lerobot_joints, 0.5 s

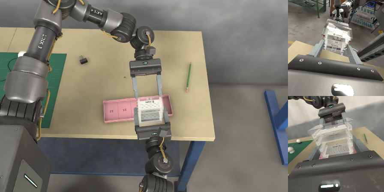R joints 68 -16 -91 64 -2 18 -112, 439 381 149, -15 99 0, 99 15 0, 90. L joints -17 109 -11 101 -1 64 -115, 432 428 183, 14 -90 -42, -99 -15 0, 73. Torso joints 685. Camera 427 -140 1009, -1 56 -83, 100 2 0
{"right_j1.pos": 68.2, "right_j2.pos": -16.3, "right_j3.pos": -91.3, "right_j4.pos": 64.3, "right_j5.pos": -2.1, "right_j6.pos": 17.7, "right_j7.pos": -112.1, "right_grip.pos": 82, "left_j1.pos": -16.7, "left_j2.pos": 108.7, "left_j3.pos": -11.1, "left_j4.pos": 100.7, "left_j5.pos": -1.3, "left_j6.pos": 64.4, "left_j7.pos": -114.8, "left_grip.pos": 66, "t1.pos": 684.7}

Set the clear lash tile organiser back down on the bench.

{"right_j1.pos": 68.2, "right_j2.pos": -16.2, "right_j3.pos": -91.2, "right_j4.pos": 64.4, "right_j5.pos": -2.1, "right_j6.pos": 17.6, "right_j7.pos": -112.1, "right_grip.pos": 73, "left_j1.pos": -15.0, "left_j2.pos": 109.0, "left_j3.pos": -11.6, "left_j4.pos": 101.2, "left_j5.pos": -1.6, "left_j6.pos": 64.5, "left_j7.pos": -114.0, "left_grip.pos": 100, "t1.pos": 684.7}
